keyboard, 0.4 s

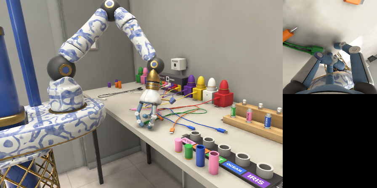R 1 348 789, -20 94 -27, -60 -34 -72, 31, tips 0 28 103, 18 11 146, -18 10 146. Base. Camera 360, -2 26 97, 100 7 0

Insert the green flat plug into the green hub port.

> d1 r1 w11 x1
